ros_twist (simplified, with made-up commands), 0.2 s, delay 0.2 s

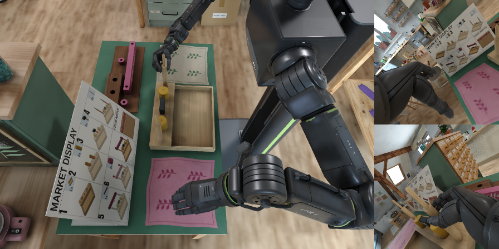R 423 -88 920, -15 98 -16, 99 15 -3, 18, tips 13 22 105, 21 52 106, 5 53 106, -9 36 47, -18 35 42. L 344 453 1085, 0 0 -100, -100 0 0, 81, tips 13 10 103, 18 -89 104, 3 -90 105, -11 -90 102, -24 -88 86. Base. Camera 397 559 1644, -6 -47 -88, -100 6 4

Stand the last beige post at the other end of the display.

right_twist: {linear: {x: 0.050, y: -0.090, z: -0.014}, angular: {x: -0.38, y: -0.03, z: -0.02}}
right_gripper: {position: 0.036}
right_thumb: {thumb_x: 0.000, thumb_y: -0.039, thumb_z: -0.005}
right_index: {index_x: -0.005, index_y: 0.054, index_z: -0.005}
right_middle: {middle_x: 0.000, middle_y: 0.047, middle_z: -0.005}
right_ring: {ring_x: 0.001, ring_y: 0.001, ring_z: 0.010}
right_little: {little_x: -0.002, little_y: -0.005, little_z: 0.015}
left_twist: {linear: {x: 0.000, y: 0.000, z: 0.000}, angular: {x: 0.00, y: 0.00, z: 0.00}}
left_gripper: {position: 0.081}
left_thumb: {thumb_x: 0.000, thumb_y: 0.000, thumb_z: 0.000}
left_index: {index_x: 0.000, index_y: 0.000, index_z: 0.000}
left_middle: {middle_x: 0.000, middle_y: 0.000, middle_z: 0.000}
left_ring: {ring_x: 0.000, ring_y: 0.000, ring_z: 0.000}
left_little: {little_x: 0.000, little_y: 0.000, little_z: 0.000}
cmd_vel: {linear: {x: 0.000, y: 0.000}, angular: {z: 0.00}}
